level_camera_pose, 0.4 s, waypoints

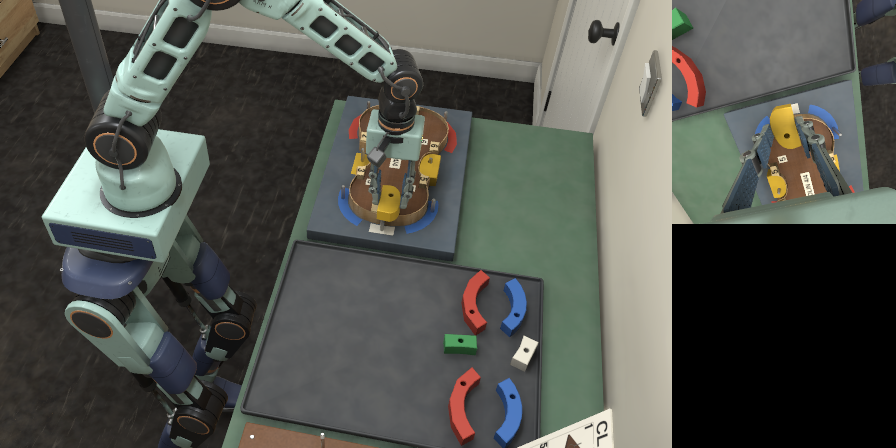R 105 1020 980, 0 100 0, -98 0 20, 40. Base. Camera 1150, 0 75 66, 100 0 0
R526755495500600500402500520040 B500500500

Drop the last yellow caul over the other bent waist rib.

R517756529500600500402500520029
